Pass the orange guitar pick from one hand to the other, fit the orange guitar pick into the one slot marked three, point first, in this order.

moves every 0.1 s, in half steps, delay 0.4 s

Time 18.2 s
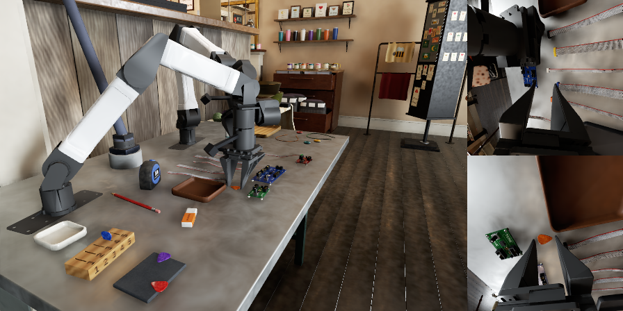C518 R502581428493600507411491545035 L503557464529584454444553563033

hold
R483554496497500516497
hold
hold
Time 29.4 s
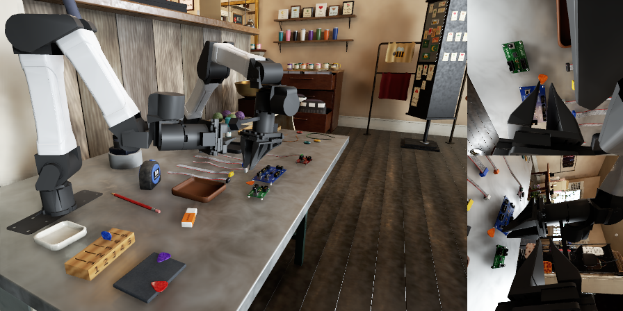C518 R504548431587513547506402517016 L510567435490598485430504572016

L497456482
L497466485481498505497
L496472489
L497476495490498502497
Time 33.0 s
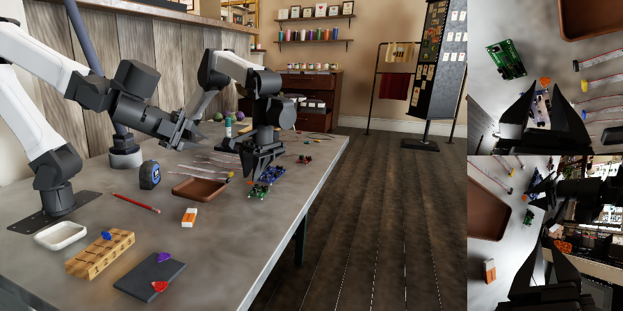C518 R486547413583547530540412527016 L512578435503600502441500580033

hold
hold
hold
L500498500499498502500
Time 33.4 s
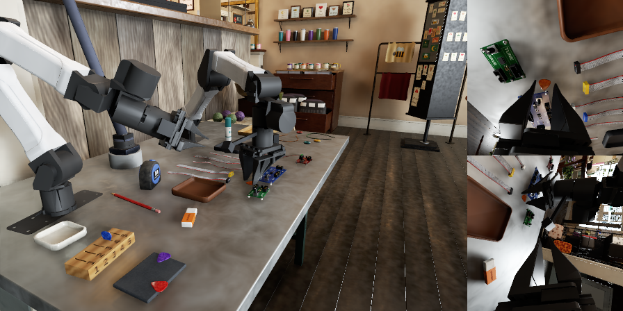C518 R486547413583547530540412527016 L512579436503600502441500581033

L497496497497496503500
L498496496497494503500
L495498496496494505500
L496508499499494504500
L494518501502496507500
L495526503
L493532505505496507500
L493532505
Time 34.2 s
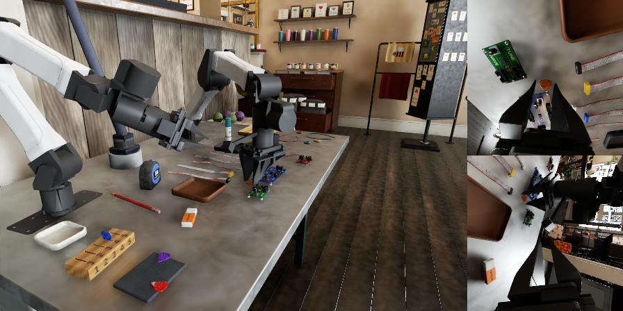C518 R486547413583547530540412527016 L512579435503600501441500581033

hold
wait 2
L495542509508498506497
L496552512509500508500
L496556515512500507497
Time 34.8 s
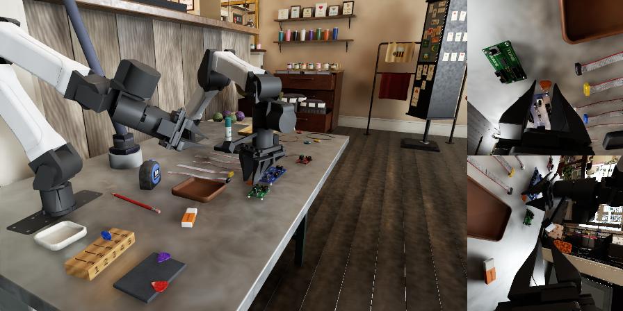C518 R486547413583547530540412527016 L512580435502600502440500580033

hold
L493554515512500507497
hold
L493554518512500507497
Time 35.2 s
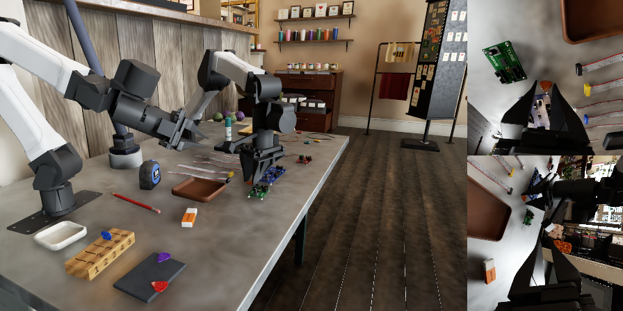C518 R486547413583547530540412527016 L512580435502600501440500580027

hold
hold
L494530511507500503500
L496508502502500501500
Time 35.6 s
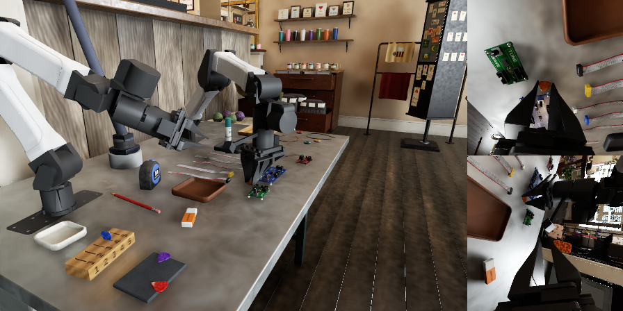C518 R486547413583547530540412527016 L512580434502600501440501580021

L494498498500502500500
L491490492498502499500
L488484490497504497500
L482478488495506496500
L478474482
L472468477494508495500
L472462477492508494500
L476458478492508494497
L484456482491506495496
L490460487
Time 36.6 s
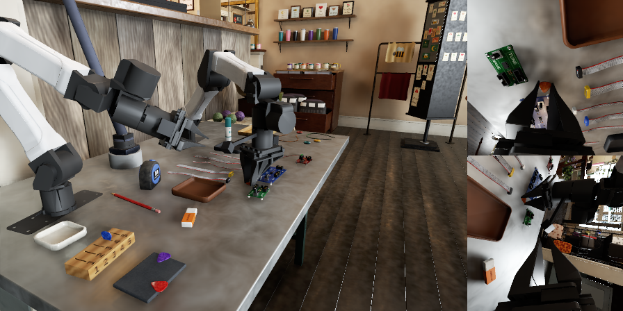C518 R486547413583547530540412527016 L510580433502600500441501581021

L495464491492502494497
hold
L498468493494502495497
hold
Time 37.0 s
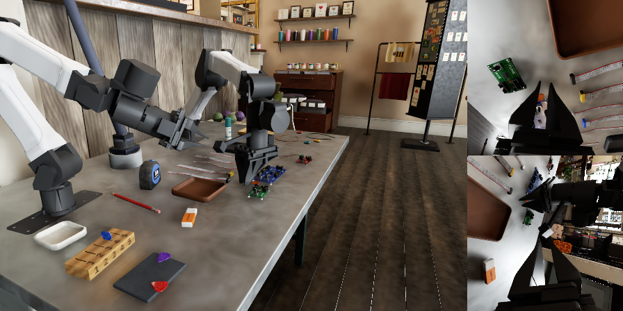C518 R486547413583547530540412527016 L507578431503600499444502583017

L497476495495502496497
hold
R500500500500500500500 L500500500500500500497
hold
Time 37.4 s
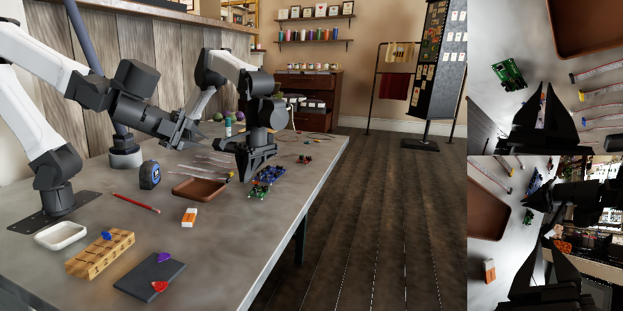C518 R486547413583547530540412527016 L507577431503600498444504583011

hold
hold
hold
L494476498495520496530
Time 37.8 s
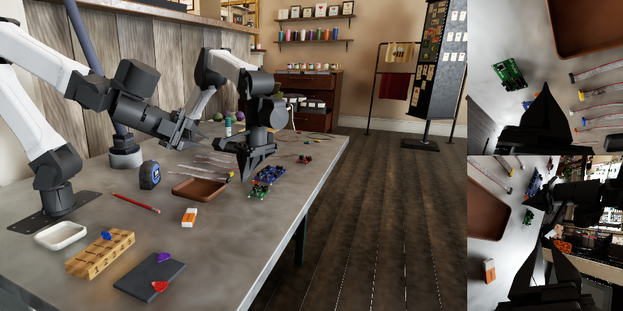C518 R486547413583547530540412527016 L507577431503600498444504583000

L490454497492540494500
L482444501491566492500
L478438505488588493500
L477452510491602495500
L477472515495612496500
L481482521498618499500
L486490524500620497500
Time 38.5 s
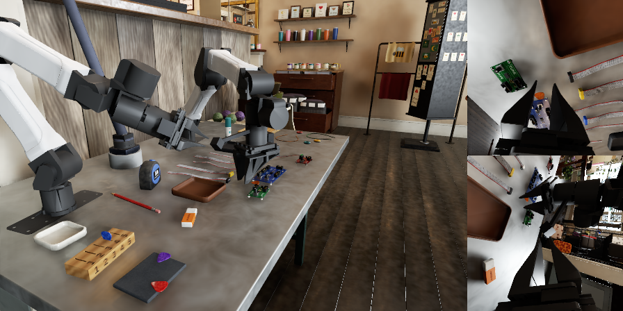C518 R486547413583547530540412527016 L506577431503600498450504587030

L487498526503622497500
L490508528504622498500
L495516529507624498500
L499518527507624498500
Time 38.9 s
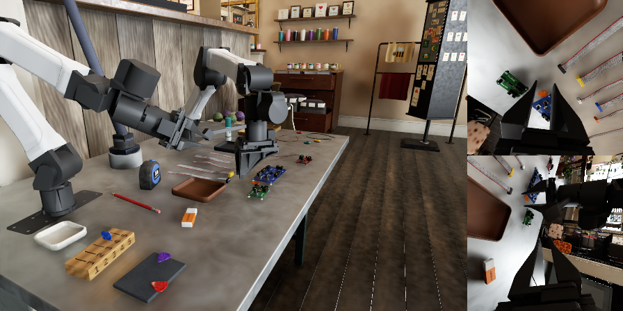C518 R486547413583547530540412527016 L504573433504600494487506599030

L505518522507624498500
L511516519505624497500
L514514514504622498500
L517514511504622498500
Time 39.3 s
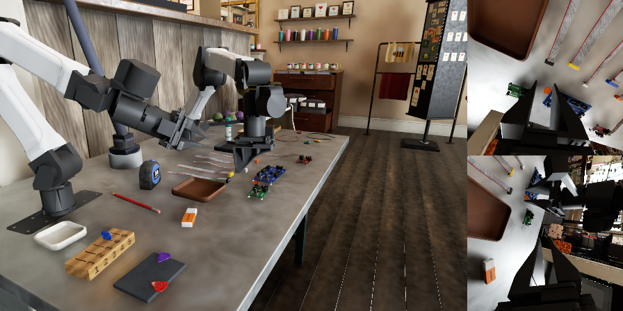C518 R486547413583547530540412527016 L504571436504600492533506594030

L519512508504622498500
L523512503504624498500
L524512499504624498500
L523512493503624497500
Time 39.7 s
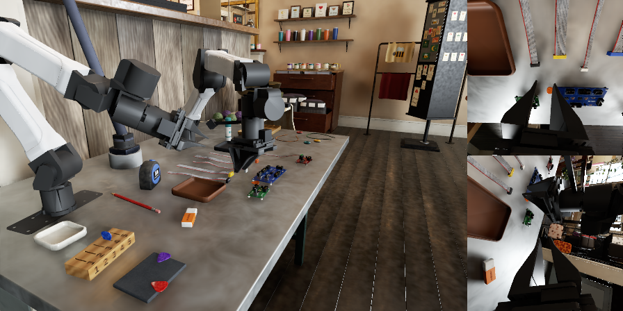C518 R486547413583547530540412527016 L505572438503600493572503569030

L524514489503624497500
L523514485503622497500
L522514479503618497500
L522514476504610498500
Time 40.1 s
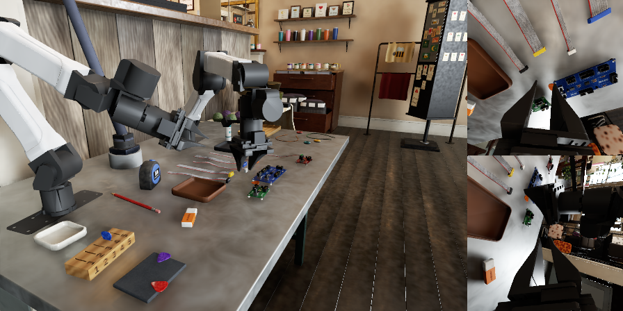C518 R486547413583547530540412527016 L508572439502600493596500529030

L519514474504598498500
L513514474503584500500
L508514481503568500500
L501514486504552501500
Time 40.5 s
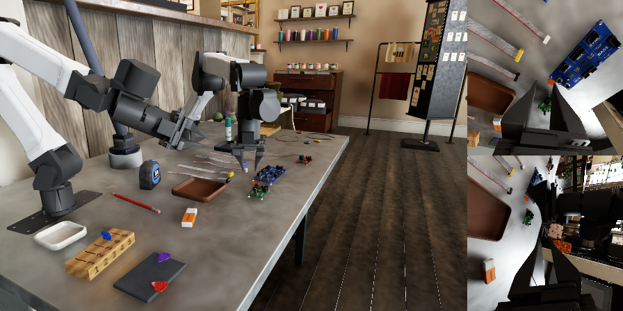C518 R486547413583547530540412527016 L511572439501600492598497483030

L498514490503536503500
hold
hold
hold
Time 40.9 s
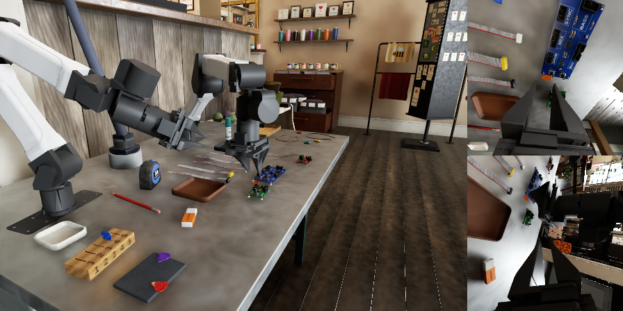C518 R486547413583547530540412527016 L514573436501600493586495449030

L495522493
L496530492502506507500
L496540489501506508500
L496546486501508508500
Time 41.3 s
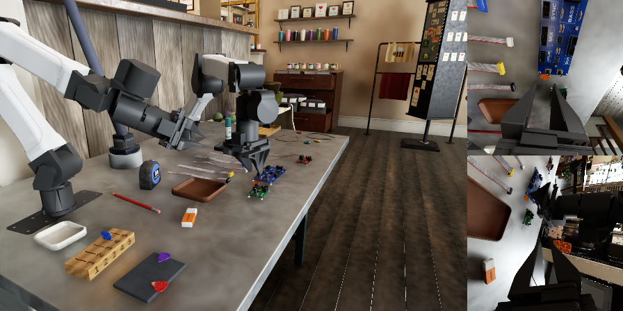C518 R486547413583547530540412527016 L515573435501600493579495438030

L494544488501508508500
L496538486501508508500
L497532485
L498526486
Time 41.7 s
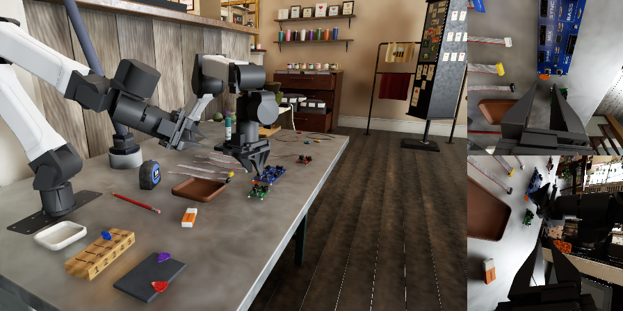C518 R486547413583547530540412527016 L515574435500600493578495437030

hold
L497516495
hold
L497514495500504503500
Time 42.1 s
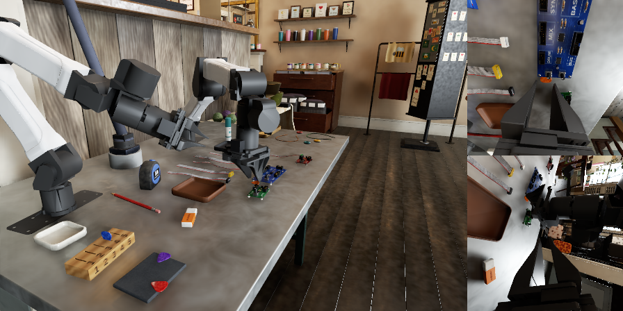C518 R486547413583547530540412527016 L515577434497600494576498436030

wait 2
L500512503504502501500
L504510511507500498500
L504512514
L504516514510500498500
L503526515511500499500
L499538517513500500500
L499544517514500501500
L497548516515500504500
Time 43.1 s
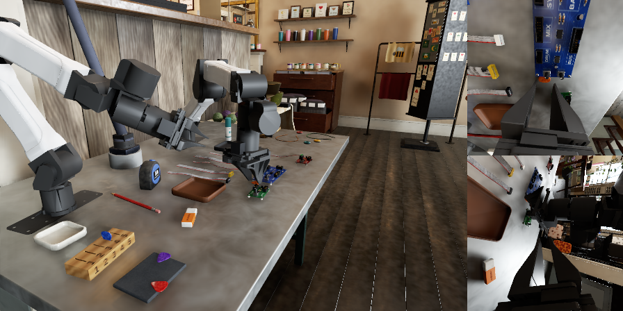C518 R486547413583547530540412527016 L515578433497600494576498435030

L497548516
hold
hold
L497538507
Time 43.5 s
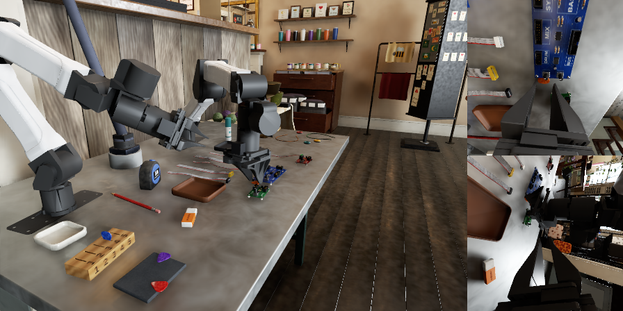C518 R486547413583547530540412527016 L515579434498600495576498435030

L496540505509500505500
hold
hold
L496540505507500503497
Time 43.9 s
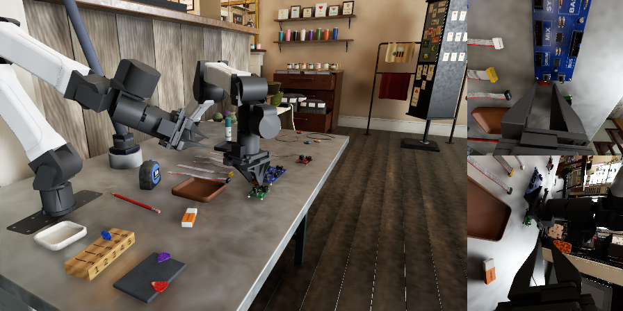C518 R486547413583547530540412527016 L515580434497600496576499435030

hold
hold
L498540506
L498540506507500503496
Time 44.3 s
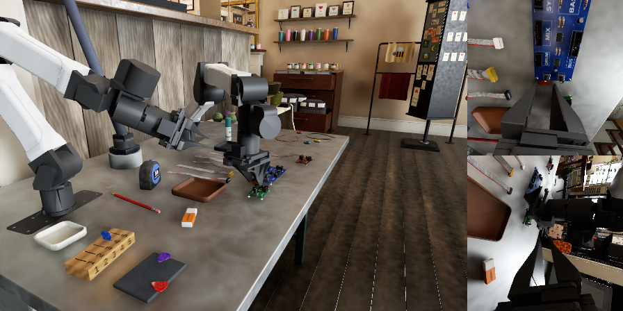C518 R486547413583547530540412527016 L515580434497600497576500435030

hold
L497540507509500505497
hold
L494540508509500505497
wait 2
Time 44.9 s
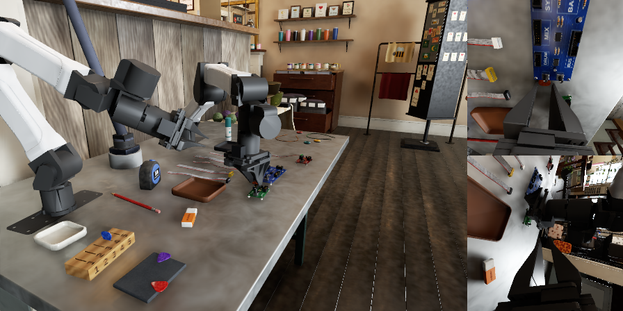C518 R486547413583547530540412527016 L516580434498600496576499435026

hold
hold
hold
hold
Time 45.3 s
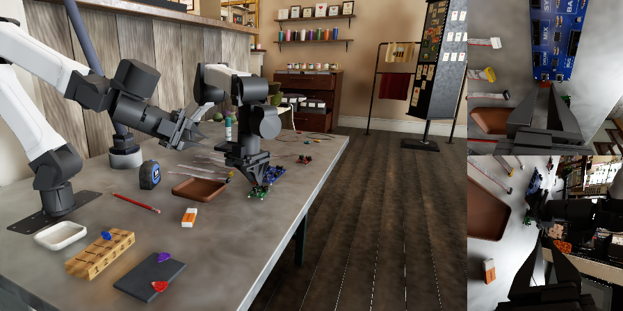C518 R486547413583547530540412527016 L516580434498600496576499435021

hold
L491520498502510501497
L487502487497522497500
L481498485497532497500
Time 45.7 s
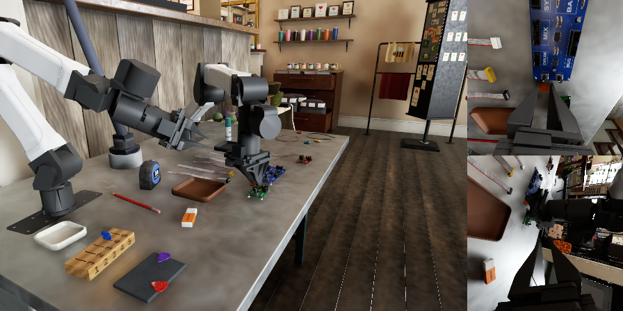C518 R486547413583547530540412527016 L516580433498600496576499435020

L474498484496538499500
L471500482496542499500
L468500482496542499500
L471500482497542500500
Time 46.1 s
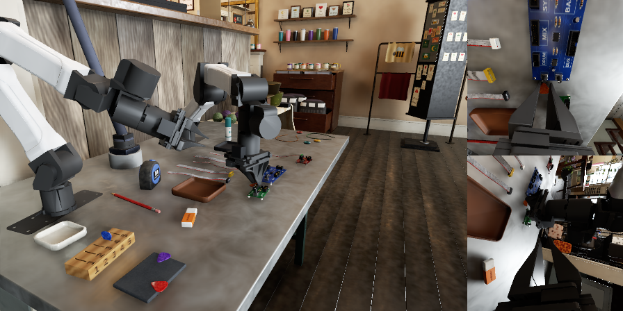C518 R486547413583547530540412527016 L516580433499600496574498433017

L471500482497542500500
L471500482497544500500
L471500485497544500500
L470500489497540500500
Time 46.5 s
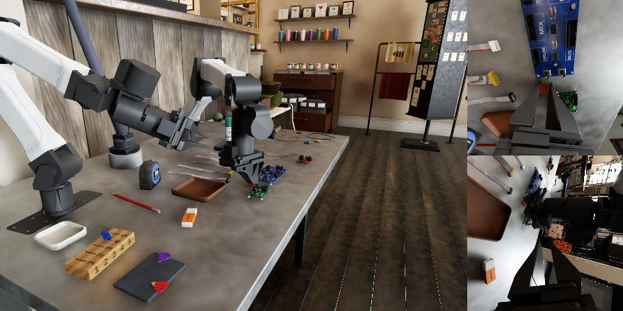C518 R486547413583547530540412527016 L513580433499600497564498423017

L470500489497536503500
L472500487499532502500
L473500489499526502500
hold
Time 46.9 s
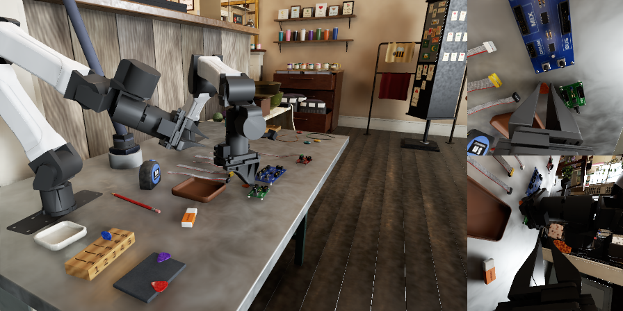C518 R486547413583547530540412527016 L511580431500600497551498414017

hold
hold
hold
L491498495499504502516
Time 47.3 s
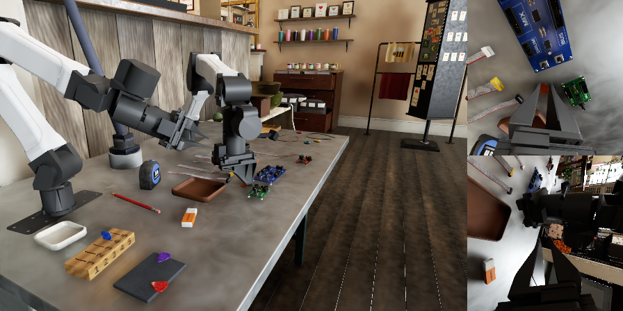C518 R486547413583547530540412527016 L510580431501600498541498409017

L498494499497496500500
L505468504493478499500
L508440509487456497500
L507434523487432497500
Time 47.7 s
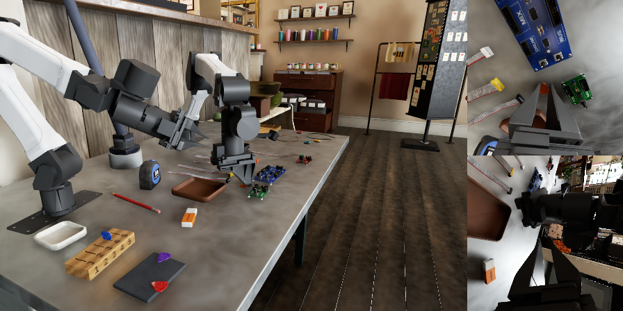C518 R486547413583547530540412527016 L509580431501600498539498408019

L504432534487410497500
L500432536487396497500
L498438537486386499500
L494452536489380501500
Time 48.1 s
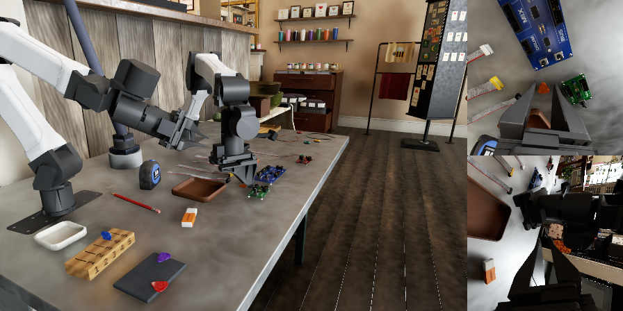C518 R486547413583547530540412527016 L510579432502600497544497410033

L491466534490378502500
L486484530496376502500
L481498526500376503500
L481502521500376503500
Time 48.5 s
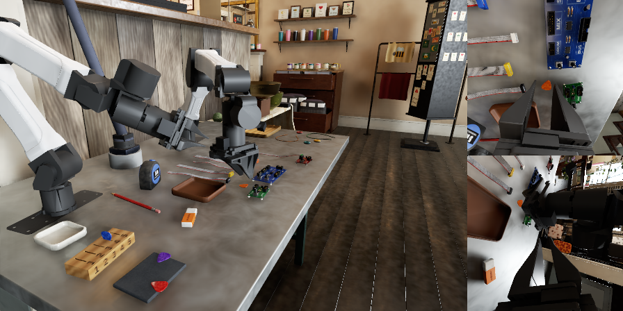C518 R486547413583547530540412527016 L509574436503600495573494432033

L477506515500376503500
L477510512502376504500
L475514508502374504500
L478512502503374503500
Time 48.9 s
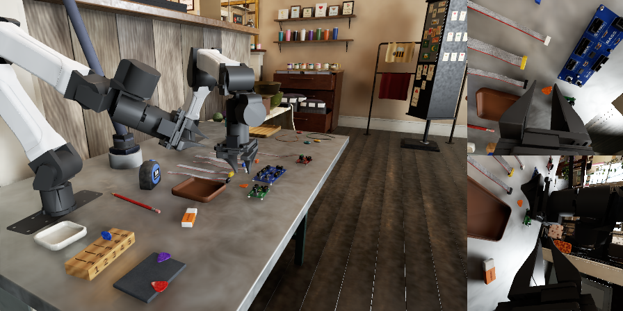C518 R486547413583547530540412527016 L507574439503600495596496473033

L480512496503374503500
L482512493502374501500
L486512489502374501500
L491510485502376501500
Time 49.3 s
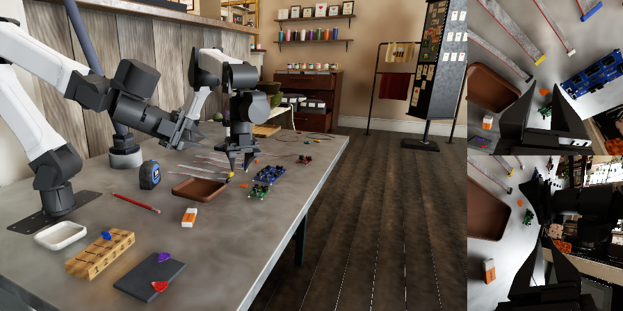C518 R486547413583547530540412527016 L504573441503600496598498520033

L494510482502376501500
L498510480502376501500
L503510477502376501500
L507512475502376501500
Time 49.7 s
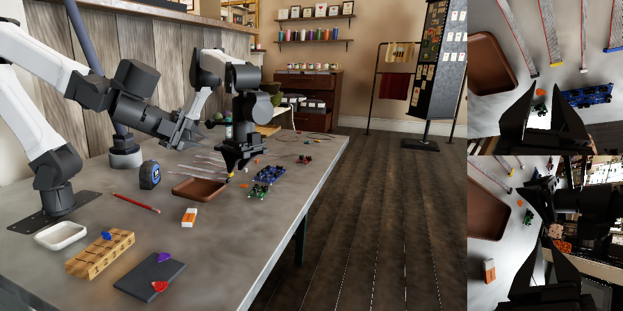C518 R486547413583547530540412527016 L501573440504600497577499564033

L511512473502374501500
L515520479506374502500
L517528483509376502500
L524534480506380502500
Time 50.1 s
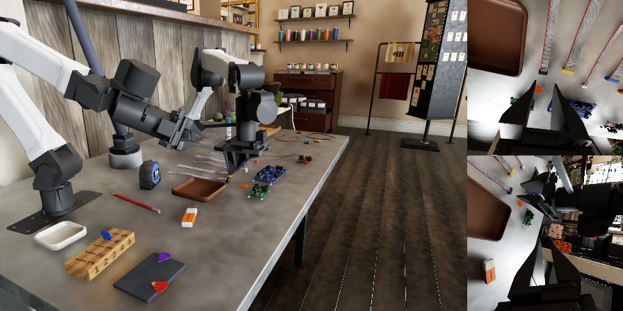C518 R486547413583547530540412527016 L500573437504600498539501592033

L530540475503388500500
L533540478501400498500
L532542482503414500500
L528538487503432500500
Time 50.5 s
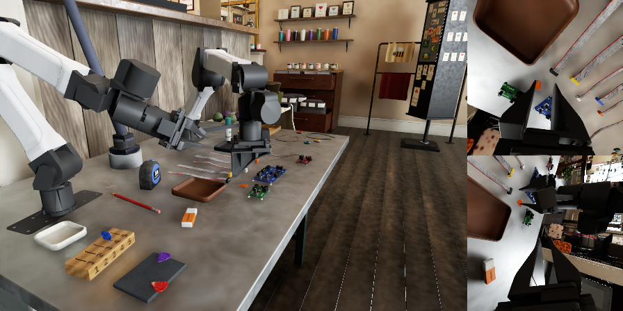C518 R486547413583547530540412527016 L501573434504600499493501600033

L526532490501446498500
L525530492
hold
hold
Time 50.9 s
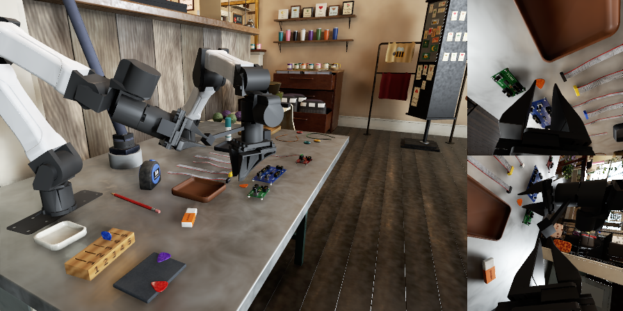C518 R486547413584547528540412527016 L504575431503600501456501590033

L509522505506488499500
hold
L508522506
hold
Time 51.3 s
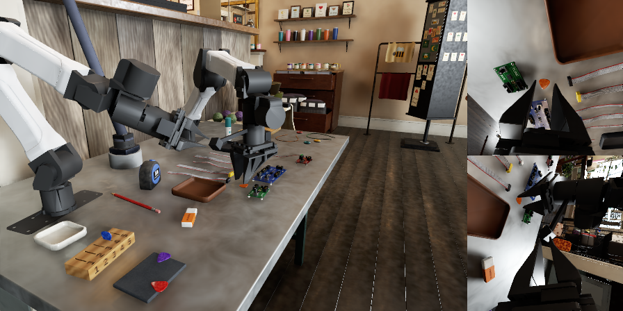C518 R486547413584547528540412527016 L506576430504600500442503581033

L507518503504494498500
L509516502504492495500
L510518503502490494500
L509520505505488494500
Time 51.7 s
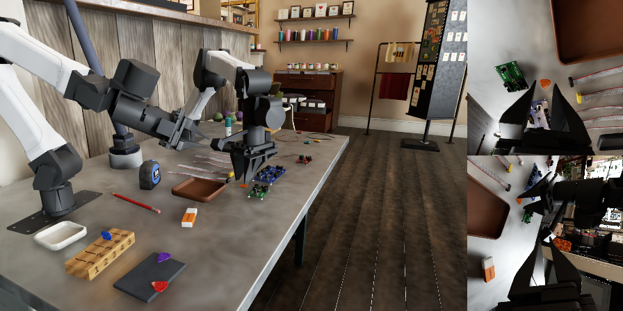C518 R486547413584547528540412527016 L506577429504600500440503580033

L509522508504488495500
L509518508504488495500
hold
hold
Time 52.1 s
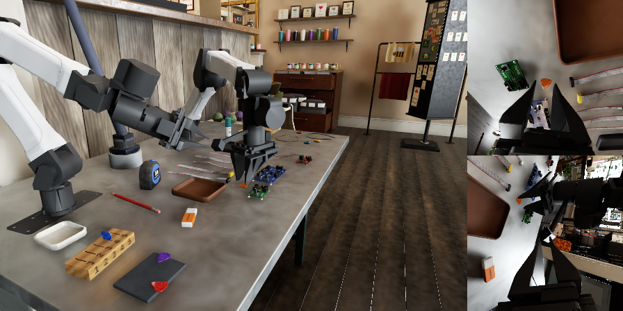C518 R486547413584547528540412527016 L507577429505600500438503579033

L507504501
hold
hold
L502504501499502502500
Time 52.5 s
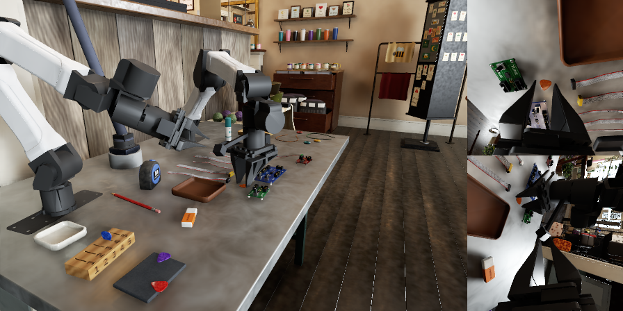C518 R486547413584547528540412527016 L507579430506600502435502576033

L500506503496506505500
L499506502494508508500
hold
L500506503494508508500
L502504501495506506500
L500512503498506506500
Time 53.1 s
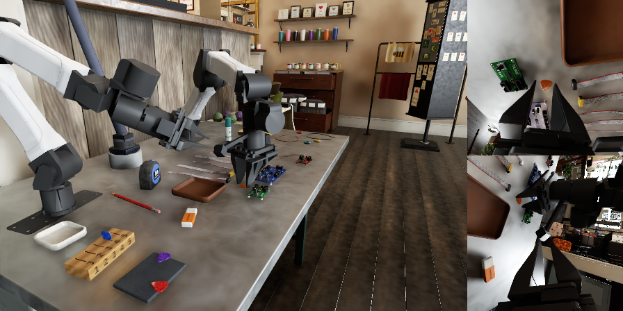C518 R486547413584547528540412527016 L507579430506600502435503576033

L499522504501504506500
L498530506503502505500
L498534509505502507500
hold
